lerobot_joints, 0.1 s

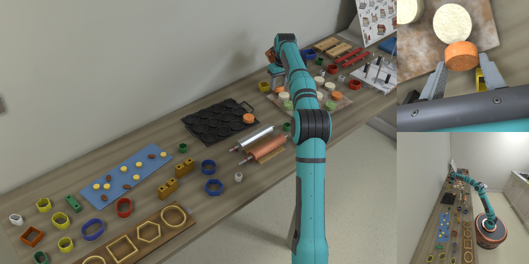R joints 62 35 60 0 85 -23, 502 -818 50, 0 0 -100, 62 78 0, 49. Camera 79 742 1181, 35 -65 -67, -88 -48 0
{"j1.pos": 61.6, "j2.pos": 34.7, "j3.pos": 60.4, "j4.pos": 0.0, "j5.pos": 84.8, "j6.pos": -23.0, "grip.pos": 44}

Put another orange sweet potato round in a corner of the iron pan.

{"j1.pos": 61.6, "j2.pos": 34.7, "j3.pos": 59.2, "j4.pos": 0.0, "j5.pos": 85.8, "j6.pos": -23.1, "grip.pos": 44}
